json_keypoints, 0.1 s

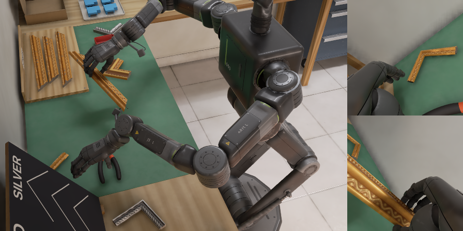R 524 -276 177, 42 -14 -90, 85 40 34, 40, tips 15 19 124, 21 74 125, 4 74 125, -13 69 121, -27 69 109. L 618 95 63, 19 0 -98, -98 1 -19, 96, tips 15 12 123, 20 -104 125, 4 -106 125, -12 -107 122, -28 -104 102. Base. Camera 619 994 1109, -22 -69 -69, -95 31 0
{"right": {"points": [473.8, -259.5, 285.1, 498.5, -287.9, 167.4, 549.4, -264.4, 187.4], "thumb": [15.0, 19.3, 124.1], "index": [21.1, 73.8, 125.4], "middle": [4.3, 73.8, 125.2], "ring": [-12.5, 68.8, 121.2], "little": [-27.1, 69.4, 109.4]}, "left": {"points": [595.2, 95.0, 180.5, 561.1, 95.2, 51.7, 675.0, 94.6, 73.8], "thumb": [15.2, 12.2, 122.9], "index": [20.5, -104.0, 124.8], "middle": [3.9, -106.1, 125.4], "ring": [-12.4, -106.5, 121.9], "little": [-27.8, -103.9, 102.5]}, "base": [0.0, 0.0, 0.000]}

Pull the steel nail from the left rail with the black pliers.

{"right": {"points": [462.0, -271.0, 288.9, 513.3, -300.8, 182.2, 548.2, -282.9, 203.2], "thumb": [17.8, 57.0, 110.7], "index": [20.4, 50.3, 118.6], "middle": [4.7, 62.2, 121.7], "ring": [-11.5, 63.8, 120.1], "little": [-27.0, 69.3, 109.4]}, "left": {"points": [596.1, 95.1, 180.0, 561.9, 95.4, 51.1, 675.8, 94.7, 73.1], "thumb": [15.3, 12.4, 122.8], "index": [20.6, -106.0, 124.5], "middle": [3.9, -105.5, 125.2], "ring": [-12.4, -106.7, 121.8], "little": [-28.0, -105.0, 102.2]}}
